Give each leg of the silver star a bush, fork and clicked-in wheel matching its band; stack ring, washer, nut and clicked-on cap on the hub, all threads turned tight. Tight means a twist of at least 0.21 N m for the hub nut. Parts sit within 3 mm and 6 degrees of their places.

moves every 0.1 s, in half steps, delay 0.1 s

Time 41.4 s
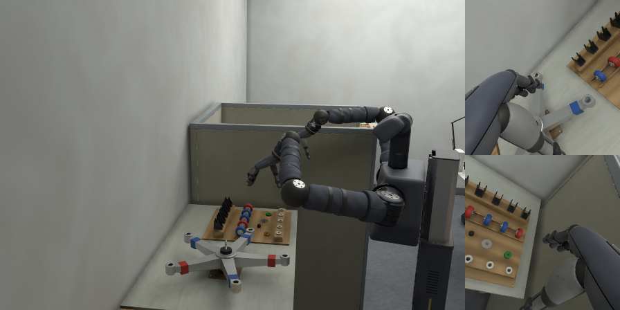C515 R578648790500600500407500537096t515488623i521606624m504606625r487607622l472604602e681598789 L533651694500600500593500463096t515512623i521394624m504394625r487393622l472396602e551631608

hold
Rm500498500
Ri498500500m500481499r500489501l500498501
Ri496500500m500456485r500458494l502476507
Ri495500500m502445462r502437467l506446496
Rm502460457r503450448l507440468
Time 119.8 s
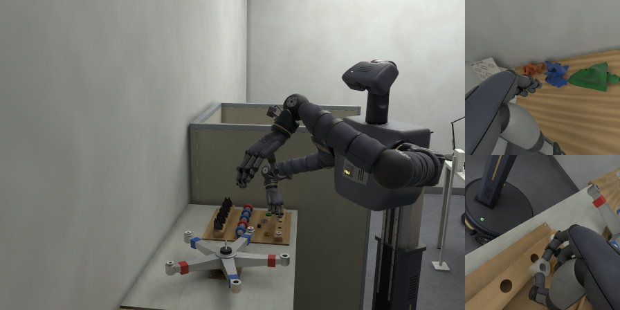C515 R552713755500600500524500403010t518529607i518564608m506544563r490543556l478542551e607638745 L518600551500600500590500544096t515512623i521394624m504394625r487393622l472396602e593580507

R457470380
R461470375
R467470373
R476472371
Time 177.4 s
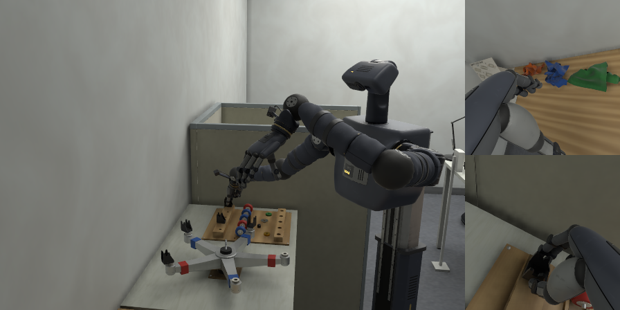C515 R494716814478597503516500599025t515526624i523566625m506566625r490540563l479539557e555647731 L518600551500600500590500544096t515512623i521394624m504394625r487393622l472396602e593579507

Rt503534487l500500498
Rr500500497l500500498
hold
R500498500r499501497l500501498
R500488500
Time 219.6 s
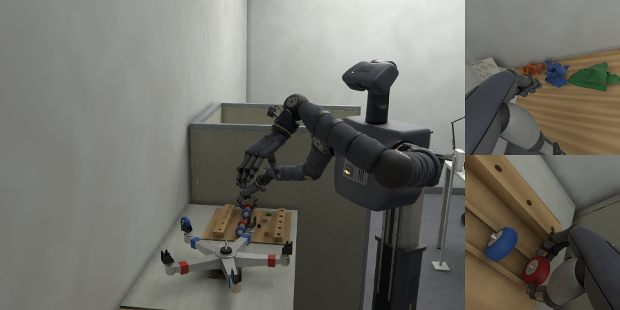C515 R520721809503598522401500514041t515518624i524574625m506573625r490541557l479540552e589650739 L518600551500600500590500544096t515512623i521394624m504394625r487393622l472396602e593580507

R504448486500496500500r499501499l500501499
R510442463500484500500
R515440437500470500500
R522446411500456500500r500502499l500501499
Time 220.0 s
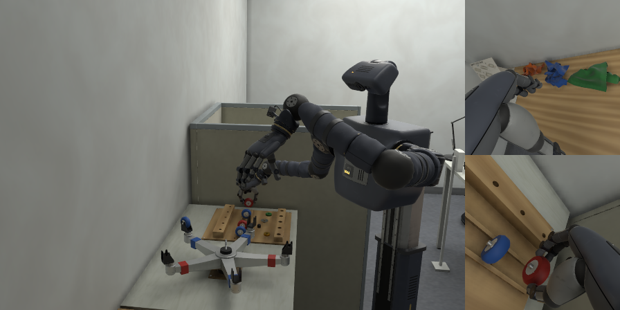C515 R520711806502597522400500510041t515518624i524574625m506573625r490542557l478541551e597648740 L518600551500600500590500544096t515512623i521394624m504394625r487393622l472396602e593580507

R524452397500446500500
R525460391500440500500
R523466390497436501500
R524470392497432501500
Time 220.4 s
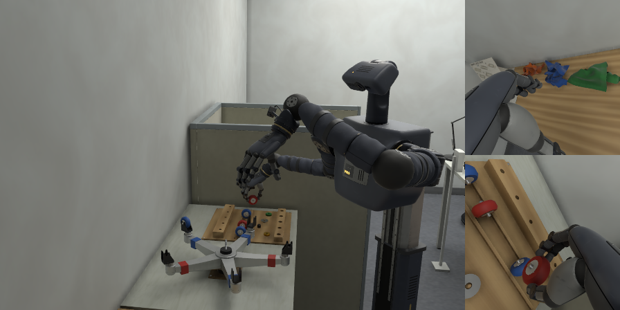C515 R526699782493597522405501468041t515518624i524574625m506573625r490543556l478542550e616647736 L518600551500600500590500544096t515512623i521394624m504394625r487393622l472396602e593580507

R523474394497432501500
R524476397498430499500
R523478399498430499500
R522482398498430499500e502504495
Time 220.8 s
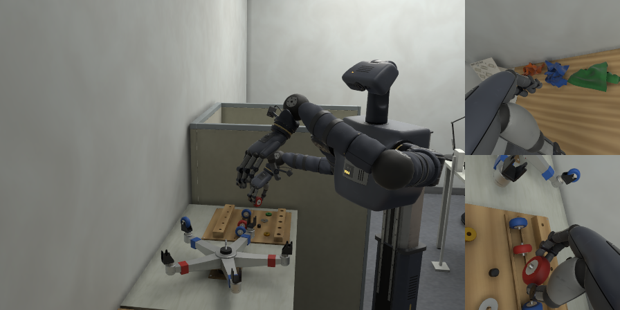C515 R531694760484597516432501427041t515518624i524574625m506573625r490543556l478542550e622644735 L518600551500600500590500544096t515512623i521394624m504394625r487393622l472396602e593580507

R521484400498430499500e496508494
R521484400497428501500
R520484402497428501500
R520486402498428499500
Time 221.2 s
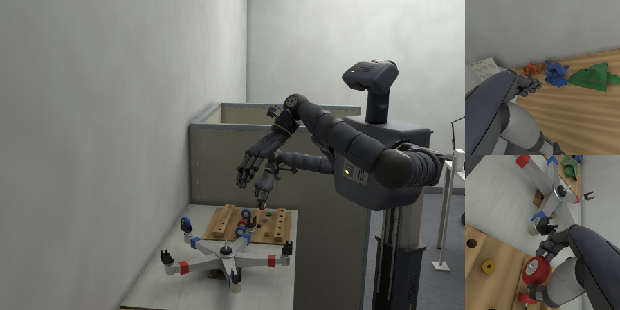C515 R536690739478597506477501403041t515518624i524574625m506573625r490543556l478542550e621644735 L518600551500600500590500544096t515512623i521394624m504394625r487393622l472396602e593579507

R520486402498428499500
R521486400498430499500
R519486399498430499500
R519488399498430499500
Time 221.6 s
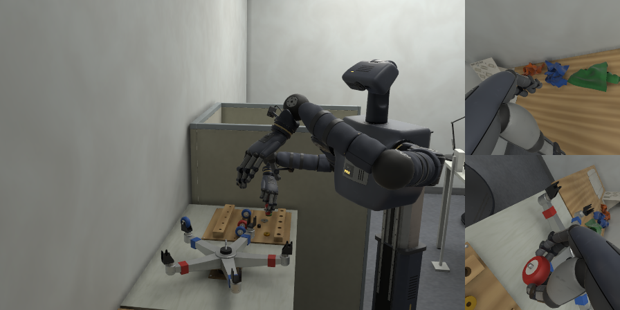C515 R540687718478597495527501404041t515518624i524574625m506573625r490543556l478542550e616642740 L518600551500600500590500544096t515512623i521394624m504394625r487393622l472396602e593579507

R518490396498430499500
R519490394498432499500e430488530
R519490393498432499500e413480533
R519490388498434499500e394482527
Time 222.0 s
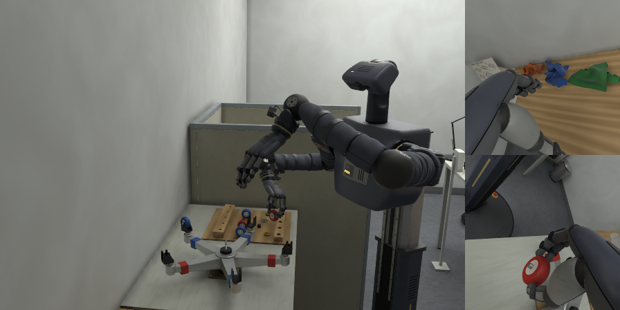C515 R544685698483598486566500425041t515518624i524574625m506573625r490543556l478542550e607640744 L518600551500600500590500544096t515512623i521394624m504394625r487393622l472396602e593580507

R520490386498438499500
R520492397497446501500
R517494407497454501500
R516496411498462499500e390522466
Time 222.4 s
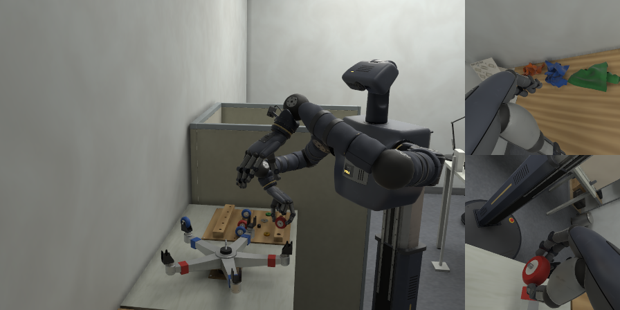C515 R550684673492598479594500465041t515518624i524574625m506573625r490543556l478542550e577638746 L518600551500600500590500544096t515512623i521394624m504394625r487393622l472396602e593579507

R516498411498470499500e411548445
R515500417498478499500e437562435
R511502435
R508504458
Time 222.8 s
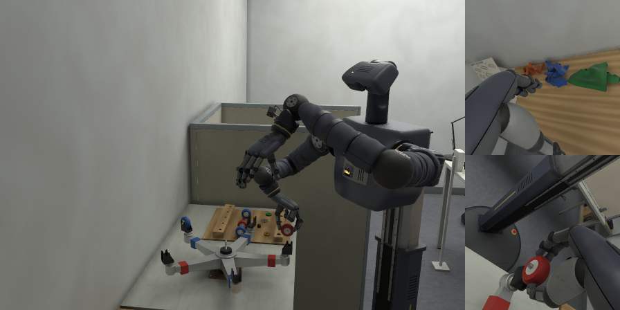C515 R553683657497598478599500484041t515518624i524574625m506573625r490543556l478542550e564646737 L518600551500600500590500544096t515512623i521394624m504394625r487393622l472396602e593580507

R504504482t502531491m501487496
R500502496
hold
hold
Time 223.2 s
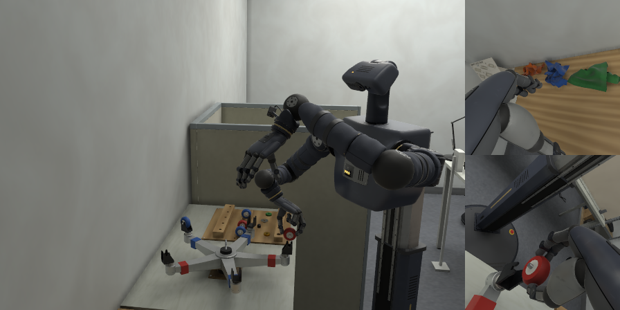C515 R554684651497597478599500485041t515518624i524574625m506573625r490543556l478542550e562650732 L518600551500600500590500544096t515512623i521394624m504394625r487393622l472396602e593580507

R499516502500498500500
R500530504500496500500
R500534504500496500500
R499530502
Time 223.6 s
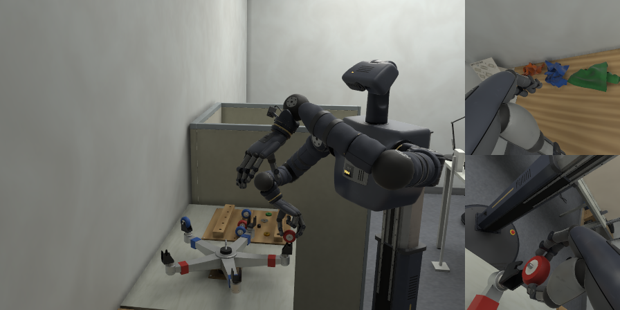C515 R554687652497597478599499486041t515518624i524574625m507573625r490543556l478542550e563650732 L518600551500600500590500544096t515512623i521394624m504394625r487393622l472396602e593580507

R500526500
R501520498
R501516498500502500500
R500514500
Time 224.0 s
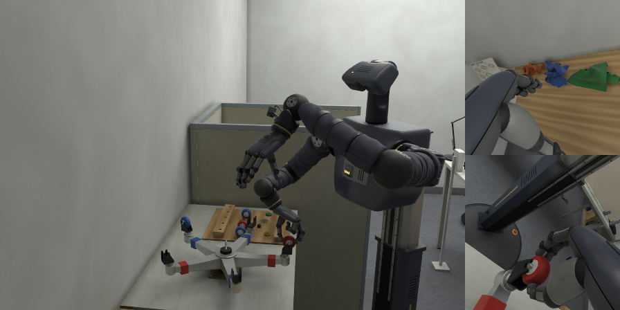C515 R554693652498597478599500487041t515518624i524574625m507573625r490543556l478542550e564651731 L518600551500600500590500544096t515512623i521394624m504394625r487393622l472396602e593580507

R500514500
R498514499
R497514501
R496518500
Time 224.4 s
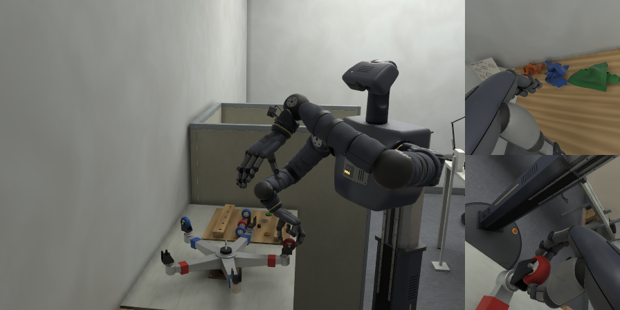C515 R554695652497597477599500486041t514518624i524574625m507573625r490543556l478542550e565652731 L518600551500600500590500544096t515512623i521394624m504394625r487393622l472396602e593580507

R495522502
R495526502t504530492i498484497m499485495
R495528502
R493530501
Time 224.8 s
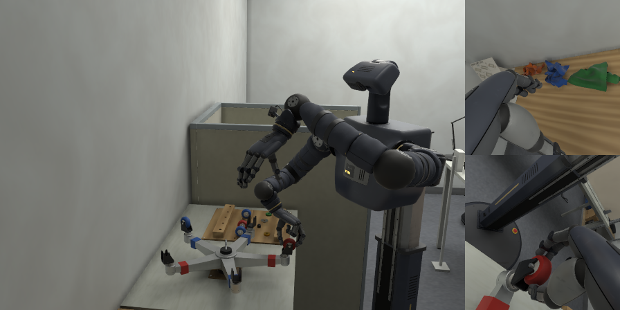C515 R554696652497597477599500486041t513518624i525574625m505573625r490543556l478542550e565652732 L519600551500600500590500544096t515512623i521394624m504394625r487393622l472396602e593580507

hold
R494528499
hold
hold
R496520500
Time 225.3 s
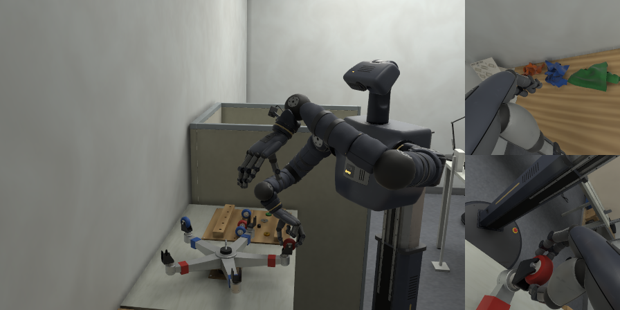C515 R554696652497597477599500486040t512519624i525574625m505574624r490543556l478542550e565652732 L519600551500600500590500544096t515512623i521394624m504394625r487393622l472396602e593580507

R496512500
R497506501
R498500499
R500492500e503502497
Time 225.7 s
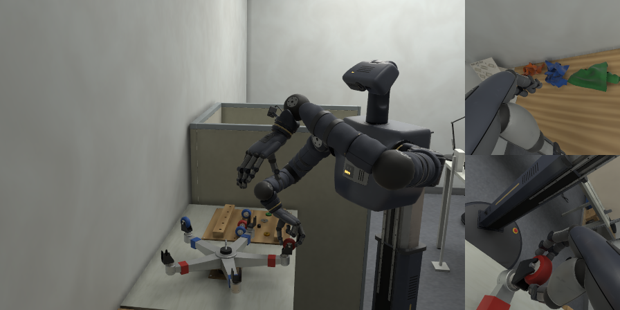C515 R554696652497597477599500486040t513518624i525574625m505573624r490543556l478542550e565652732 L518600551500600500590500544096t515512623i521394624m504394625r487393622l472396602e593580507

R500486500
R501482498
R500484500
R500490500
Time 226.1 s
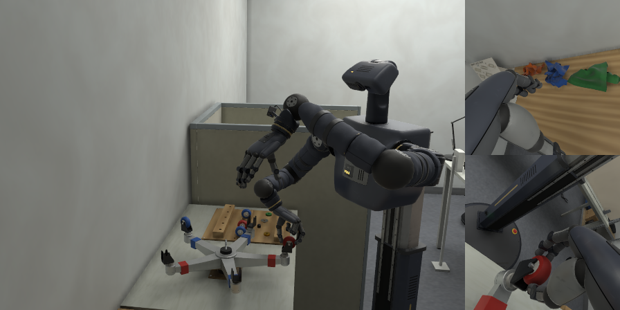C515 R554693652497597478599500486040t514518624i525574626m505573625r490543556l478542550e564652731 L518600551500600500590500544096t515512623i521394624m504394625r487393622l472396602e593579507

hold
R500498500t502530492m501486496
hold
R500500500
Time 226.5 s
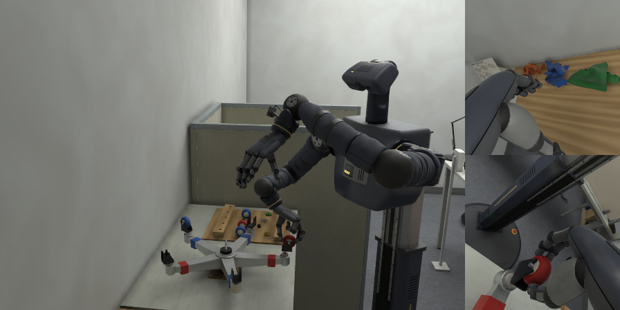C515 R554692652497597478599500486040t514518624i525574626m505573625r490543556l478542550e564651731 L518600551500600500590500544096t515512623i521394624m504394625r487393622l472396602e593579507

R500508500
R500518500
R499520502
R499516502
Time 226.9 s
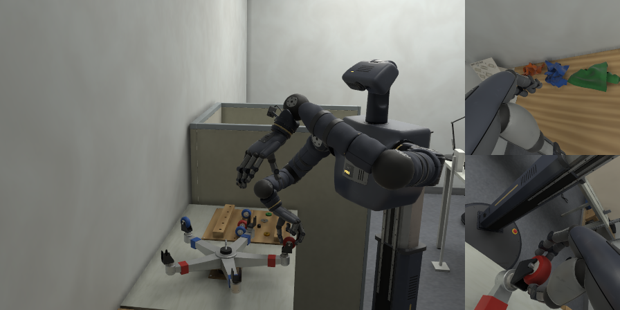C515 R554694652497597478599499486040t514518624i525574626m505573625r490543556l478542550e565652731 L518600551500600500590500544096t515512623i521394624m504394625r487393622l472396602e593579507

hold
R500500500
hold
hold
hold
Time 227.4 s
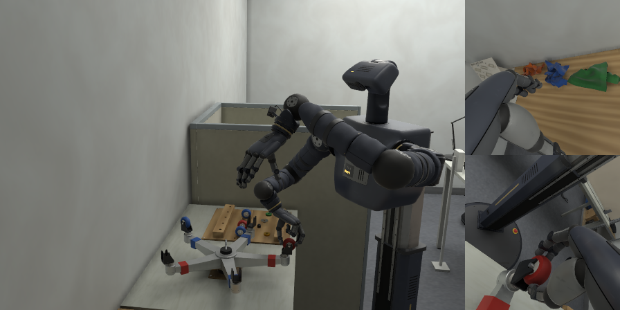C515 R554695652497597478599499486040t514518624i525574626m505573625r490543556l478542550e565652731 L518600551500600500590500544096t515512623i521394624m504394625r487393622l472396602e593579507

hold
Rt501515497i498492499m500492498
Rt500501500i500500501m500499500
Rt500499500i500501500m500501500
Rt500498500i500502500m500503500
Rt500497500i500503499m500503500
Rt500493500i499508499m500508500r500499502l500499501
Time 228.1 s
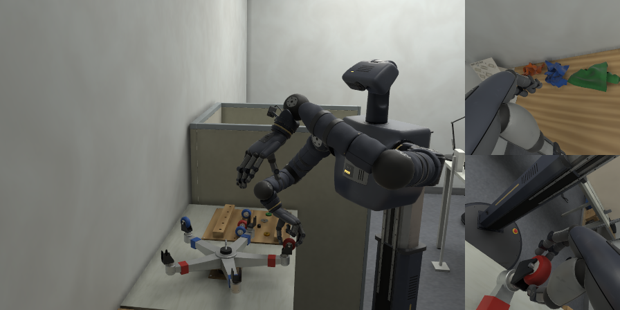C515 R554695652497597478599500486045t514516624i526576626m505576625r490543556l478542550e565652731 L518600551500600500590500544096t515512623i521394624m504394625r487393622l472396602e593579507

Rt501491500i499510499m501511500r500496504l500499503
Rt501494500i499507500m501507500r500499505l501498506
Ri499503500r500499503l501499504
Ri499500500r500501504
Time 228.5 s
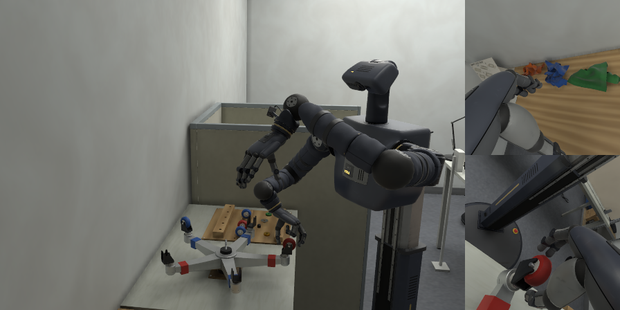C515 R554696652497597478599500486063t514508624i525586625m506586625r490541559l478540554e565652731 L518600551500600500590500544096t515512623i521394624m504394625r487393622l472396602e593579507

R500494500r500500503l500500502
R500484500r500501503
R500470500r500500502l500500502
R500460500r500500502l500500502
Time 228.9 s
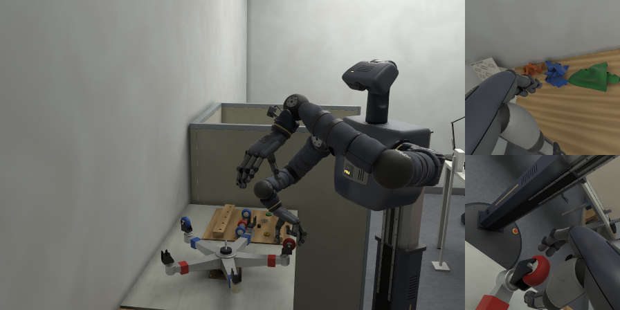C515 R554693652497597478599500486064t514507624i524586625m506586625r490541564l478540557e564651732 L518600551500600500590500544096t515512623i521394624m504394625r487393622l472396602e593579507

R498450504500504500500
R496438514500510500500r500499501e494478517
R493438534502518501500e509460539
R489448554503530499500e532438560
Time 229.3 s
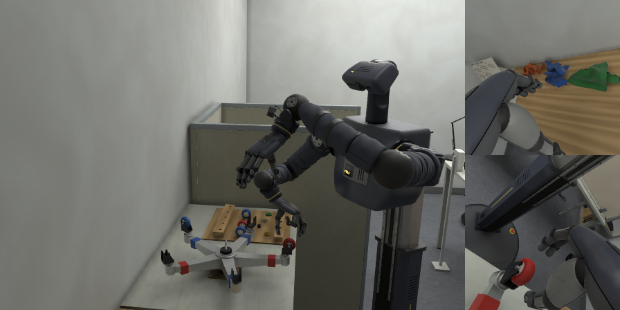C515 R553683653496597478598500483064t514507624i524586625m506586625r490541565l478540559e562648734 L518600551500600500590500544096t515512623i521394624m504394625r487393622l472396602e593579507

R484460570503540499500e558432565
R483474578503546499500e590456553
R480488583503550497500e611488530
R477498591503556497500
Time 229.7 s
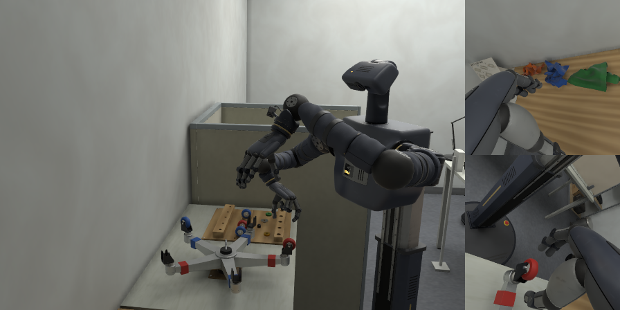C515 R549674669491598482588500453064t514507624i524586625m506586625r490540566l478540559e580637747 L518600551500600500590500544096t515512623i521394624m504394625r487393622l472396602e593580507

R474504598505562498500
R474510602506568496500
R477516601504570495500
R477520599504572495500
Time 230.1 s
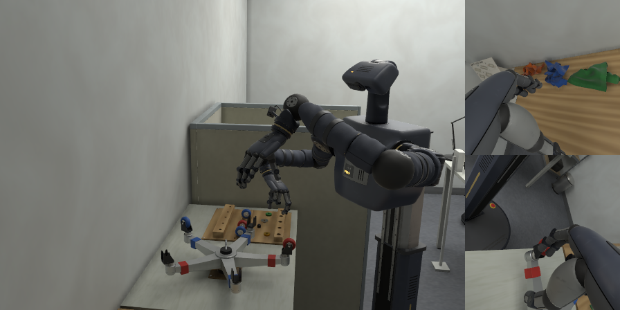C515 R544674687487598488563499423064t514507624i524586625m506586625r490540566l478540559e599639746 L518600551500600500590500544096t515512623i521394624m504394625r487393622l472396602e593580507

R476522597504572495500
R475524594502572495500
R474526592502572495500
R474528592502572495500
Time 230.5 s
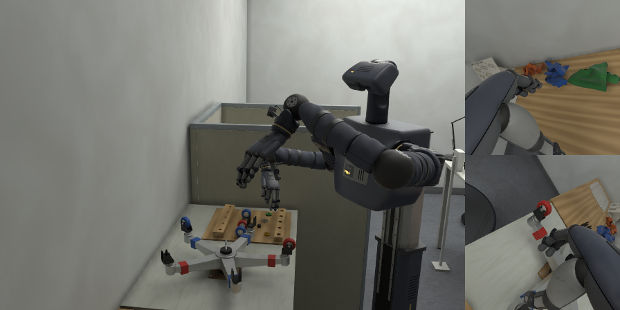C515 R539679710487599498510499400064t514507624i524586625m506586625r490540566l478540559e616642739 L518600551500600500590500544096t515512623i521394624m504394625r487393622l472396602e593580507

R475528590500572496500
R477530591500572496500
R477530591500572496500
R474532592500572496500
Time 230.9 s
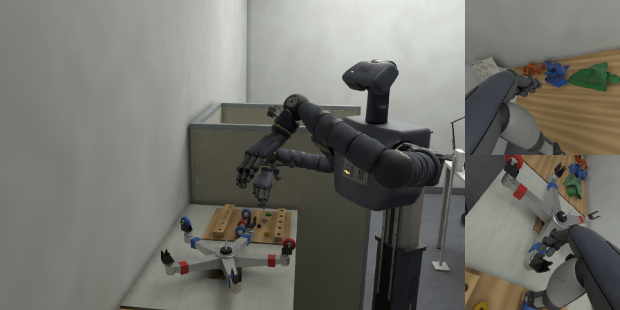C515 R534685730492600503458500409064t514507624i524586625m506586625r490540566l478540559e620646735 L518600551500600500590500544096t515512623i521394624m504394625r487393622l472396602e593580507

R474534592497572497500
R474534593497572497500
R475536594497570497500
R475540596496570498500
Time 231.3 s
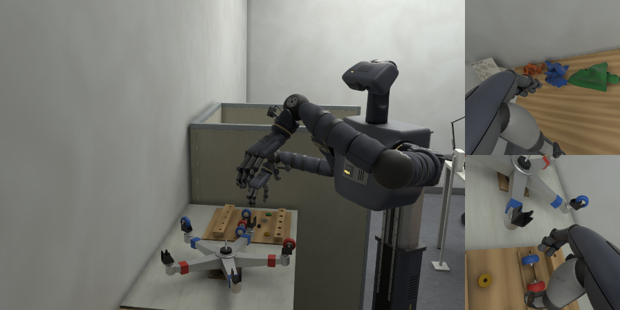C515 R529691747497600504422500437064t514507624i524586625m506586625r490540566l478540559e619648733 L518600551500600500590500544096t515512623i521394624m504394625r487393622l472396602e593580507

R473542600496568498500
R472544601498566499500
R471546605498564499500
R473548600498556499500
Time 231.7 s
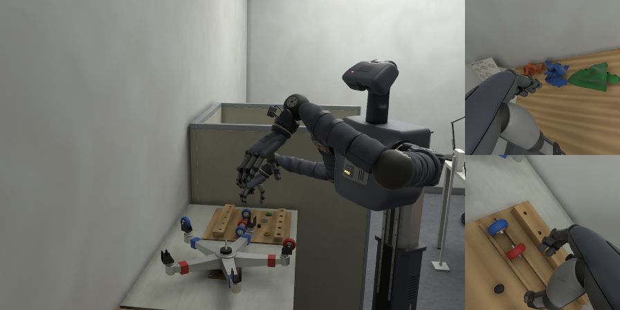C515 R523700771500600501401500488064t514507624i524586625m506586625r490540566l478540559e610653733 L518600551500600500590500544096t515512623i521394624m504394625r487393622l472396602e593580507

R475546590498542499500
R478542573500526500500
R483534552502512501500
R489524530
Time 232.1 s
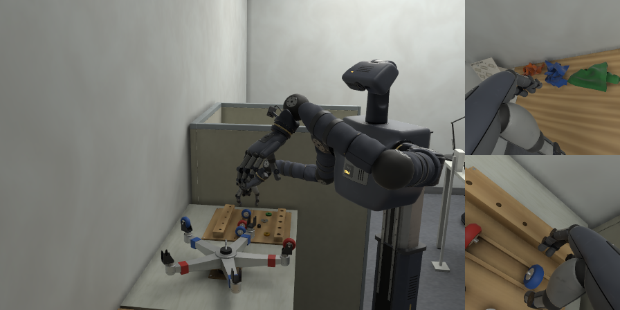C515 R519708788500600499401500514064t514507624i524586625m506586625r490540566l478540559e601653735 L518600551500600500590500544096t515512623i521394624m504394625r487393622l472396602e593580507

R495512511
hold
hold
hold
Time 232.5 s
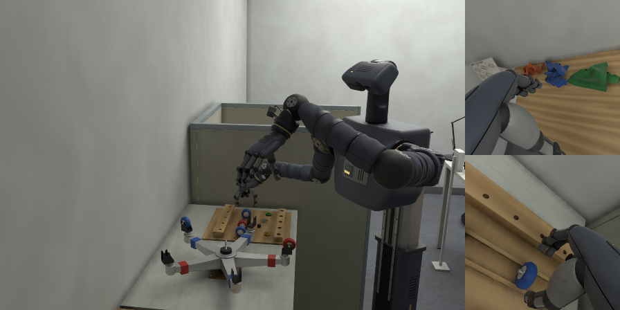C515 R517711792500600500401500516064t514507624i524586625m506586625r490540566l478540559e597653736 L518600551500600500590500544096t515512623i521394624m504394625r487393622l472396602e593580507

R499516502500498500500
R499530502
R499536502
R500534500
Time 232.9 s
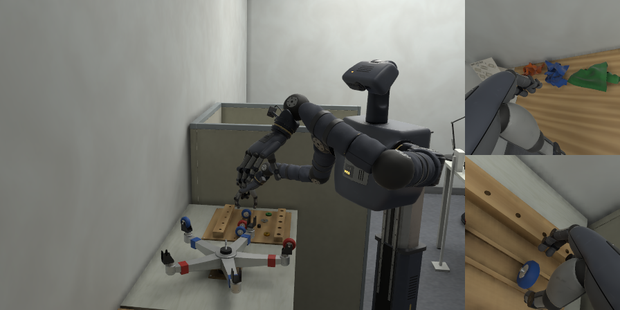C515 R517714792500600500401500515064t514507624i524586625m506586625r490540566l478540559e596653735 L518600551500600500590500544096t515512623i521394624m504394625r487393622l472396602e593580507

R500528500
R501520498
R501512498
R500508500
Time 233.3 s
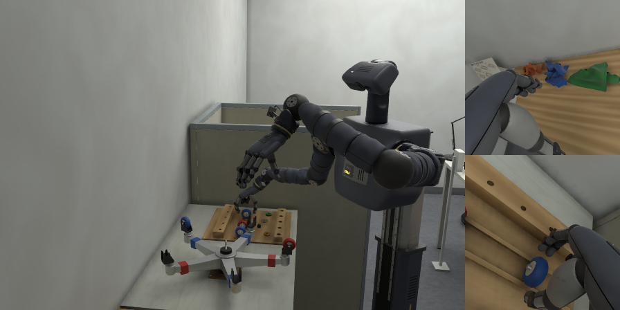C515 R517721792500600500401500515064t514507624i524586625m506586625r490540566l478540559e593655734 L518600551500600500590500544096t515512623i521394624m504394625r487393622l472396602e593580507

hold
hold
hold
Rt501506500i500494500m500495500
hold
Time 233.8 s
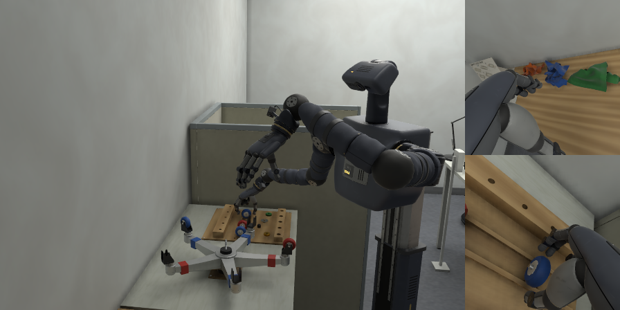C515 R517721792500600500401500515061t515508624i524585625m506585625r490540566l478540559e592655734 L518600551500600500590500544096t515512623i521394624m504394625r487393622l472396602e593580507

Rt500506500i500495500m500495500
Rt500505500i500495500m500495500
Ri500495500m500495500
Rt500504500i500495500m500495500
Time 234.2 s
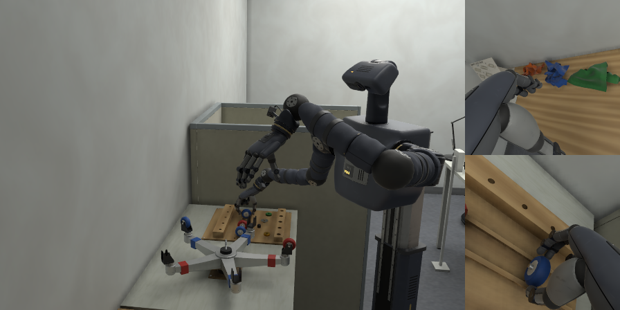C515 R517721792500600500401500515047t515515624i524577625m506578625r490540566l478540559e592655734 L518600551500600500590500544096t515512623i521394624m504394625r487393622l472396602e593580507

Rt500504500i500495500m500495500
Rt500500501i499500500m501500500
Rt501511499i499495500m500496499r500500499
Rt502523495i499490498m500490497r500500497l501500498
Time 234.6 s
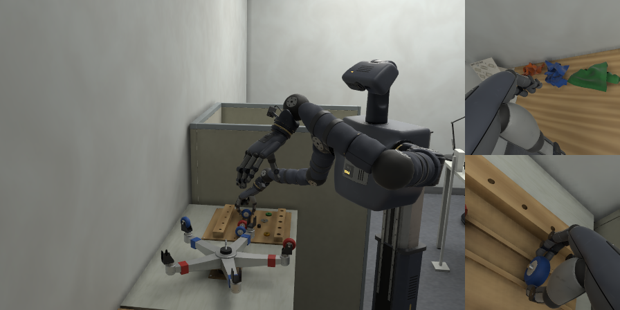C515 R517721792500600500401500515045t515516625i523576625m506576625r490540565l478540559e592655734 L518600551500600500590500544096t515512623i521394624m504394625r487393622l472396602e593580507

Rt503531492i499486497m499486496
Rt502529492i499486497r500500497l501501497
Rt502530491i498483496m500484495r500500497
Rl500500498
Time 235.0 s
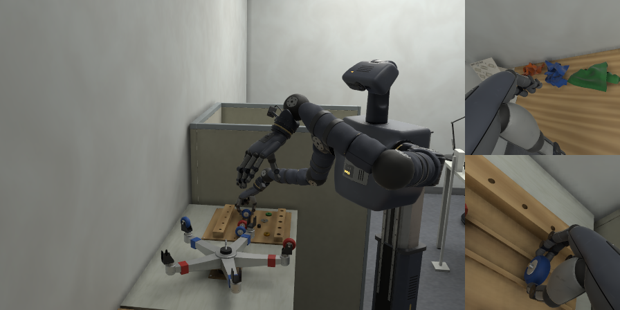C515 R517721792500600500401500515041t516519624i524575625m505575625r490540562l479540556e593655734 L518600551500600500590500544096t515512623i521394624m504394625r487393622l472396602e593580507

Rr500500497l500500498
hold
Rr500501497l500501498
R500494500
R500482500l500501498
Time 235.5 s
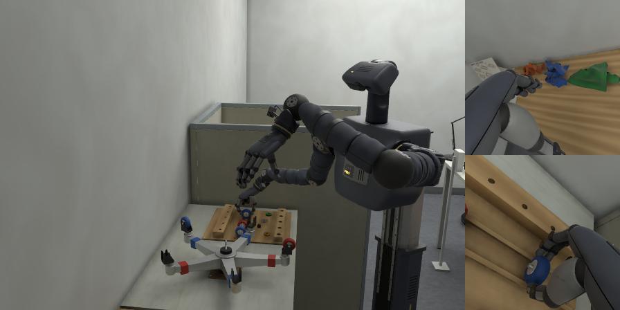C515 R517721792500600500401500515041t516519624i524574625m506574625r490541558l478541553e593655734 L518600551500600500590500544096t515512623i521394624m504394625r487393622l472396602e593580507

R500466496500498500500r499501498l500501498
R501452487500496500500
R504444467500486500500
R504440438500472500500
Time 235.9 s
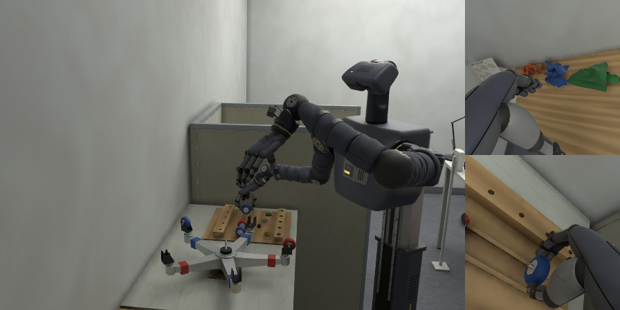C515 R517714790500600500401500512041t515519624i524574625m506574625r490542556l478542551e596654735 L518600551500600500590500544096t515512623i521394624m504394625r487393622l472396602e593580507

R504438412500458500500
R505440395498446499500
R504444388498438499500
R503450385498434499500
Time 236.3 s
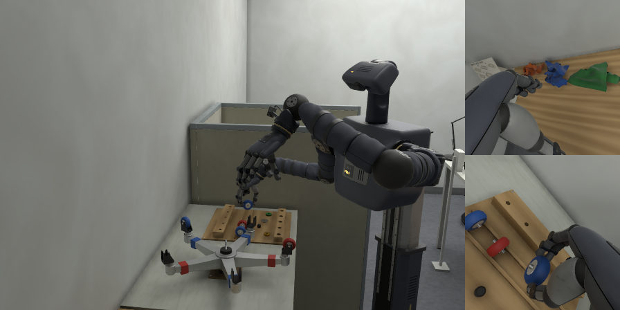C515 R518701771500600500402500480041t515519624i524574625m506574625r490542556l478542551e605652735 L518600551500600500590500544096t515512623i521394624m504394625r487393622l472396602e593579507

R504454383498434499500
R505456382497434501500
R505458380497434501500
R504462379498436499500
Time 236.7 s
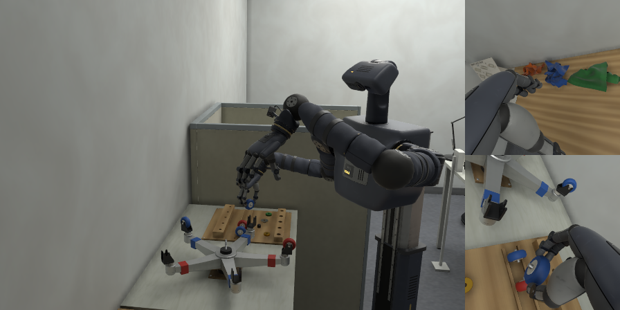C515 R519691747500600500422500437041t515519624i524574625m506574625r490542556l478542551e609650736 L518600551500600500590500544096t515512623i521394624m504394625r487393622l472396602e593579507

R504466383498444499500
R504472392498454499500
R503482409498466499500
R502494433
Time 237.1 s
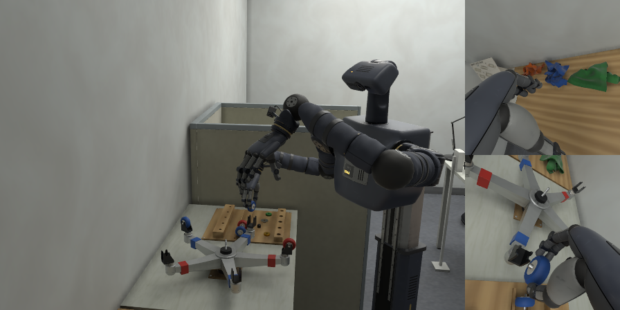C515 R521685723500600501451501413041t515519624i524574625m506574625r490542556l478542551e607648738 L518600551500600500590500544096t515512623i521394624m504394625r487393622l472396602e593579507

R500500461497496501500
R500500485
hold
R500500500
